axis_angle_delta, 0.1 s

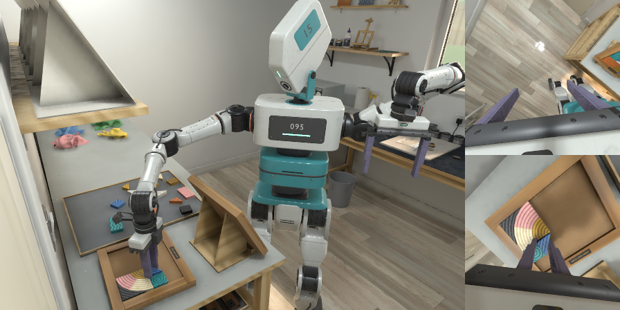R 547 -424 51, 0 0 -100, -100 6 0, 31. L 340 281 382, 0 0 -100, 0 -100 0, 128. Base. Camera 1253 -22 804, -90 -17 -41, -19 98 1

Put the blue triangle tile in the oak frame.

right position: 0.1 -0.1 -0.1; rotation: 0.07 -0.96 -0.27 0.1; gripper: 4.6
left position: 0.0 0.0 0.0
base: 0.0 0.0 0.0
